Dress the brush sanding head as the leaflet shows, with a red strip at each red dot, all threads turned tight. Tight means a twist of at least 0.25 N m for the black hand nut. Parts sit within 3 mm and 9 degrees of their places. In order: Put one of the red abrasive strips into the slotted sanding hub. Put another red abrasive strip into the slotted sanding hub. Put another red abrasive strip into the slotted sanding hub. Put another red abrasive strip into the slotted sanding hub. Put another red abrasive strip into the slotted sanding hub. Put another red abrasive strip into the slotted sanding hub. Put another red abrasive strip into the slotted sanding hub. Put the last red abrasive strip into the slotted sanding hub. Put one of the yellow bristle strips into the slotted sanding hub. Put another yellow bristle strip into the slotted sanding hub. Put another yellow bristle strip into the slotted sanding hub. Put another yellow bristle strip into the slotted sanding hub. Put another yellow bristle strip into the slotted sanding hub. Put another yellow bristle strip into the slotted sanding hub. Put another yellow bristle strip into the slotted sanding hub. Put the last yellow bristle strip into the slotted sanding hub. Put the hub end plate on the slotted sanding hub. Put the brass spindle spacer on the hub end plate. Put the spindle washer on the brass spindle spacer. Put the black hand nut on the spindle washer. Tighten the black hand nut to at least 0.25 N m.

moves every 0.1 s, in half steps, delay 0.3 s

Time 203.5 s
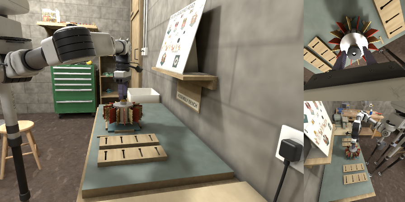C514 R465552466499600500504500400050e449499377

R499500502502380501500
R500500500500382500500
R501502498500382500500
R500500500500380500500
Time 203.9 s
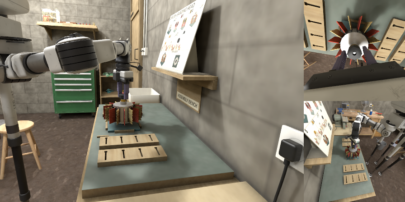C514 R465552466499600500576501435050e450505378

R500500500500380500500e499496497
R500500500501382498500
R500500500500382500500
R500500500500380500500e502512501
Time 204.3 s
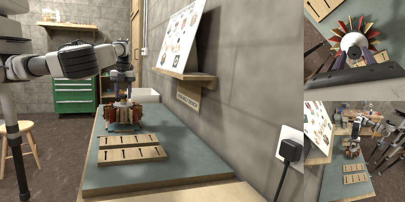C514 R465552466499600500599501512050e450508378

R502500501500382500500e497484497
R500500500500386500500
R500500500500396500500
R500500500500420500500
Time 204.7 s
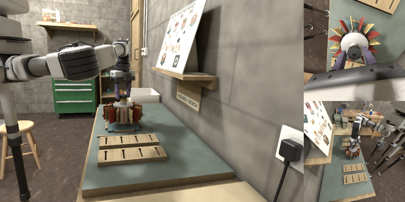C514 R466552466499600500558500581050e450507378

R500500500500448500460
R500500500500474500460
R500500500500492500460
R500500500500500500500
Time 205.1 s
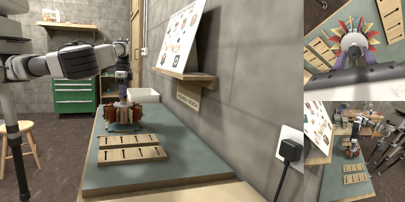C514 R466552466499600500498500600050e451508378

hold
R500500500500500500461
R500500500500502500500
R500500500500514500500
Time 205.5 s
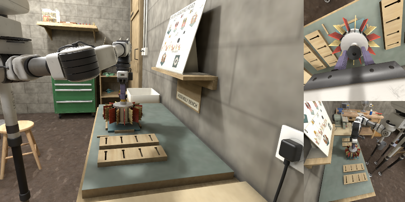C514 R466552466499600500491500600038e451509378

R500500500500532500500
R500500500500562500500
R500500500500590500500
R500500500500610500500
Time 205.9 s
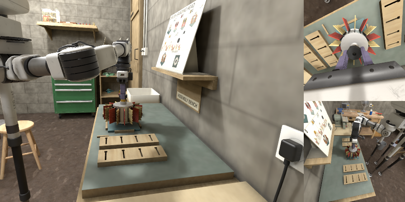C514 R466552466499600500497500600038e450508378

R500500500500616500500
R500502500500618500500
R500502500500620500500
R500502500500620500500
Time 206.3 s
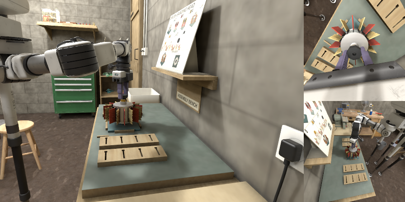C514 R466552466499600500557500582038e450504377

R500502500500620500500
R500502500500620500500
R500502500500620500500
R500502500500620500500
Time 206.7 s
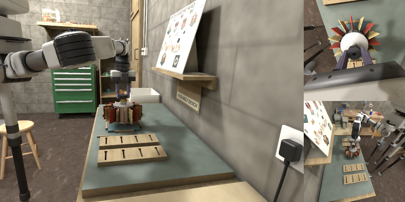C514 R466552466499600500599501514038e448498377

R500502500500620500500
R500502500500620500500
R500502500500620500500e494482500
R500502500500620500500e500500500
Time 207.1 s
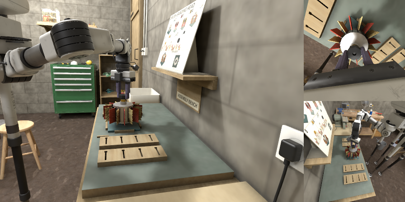C514 R466552466499600500577500436038e446491378

R500502500500620500500
R500502500500616500500e501504498
R500502500500606500500e501504498
R500502500500582500500
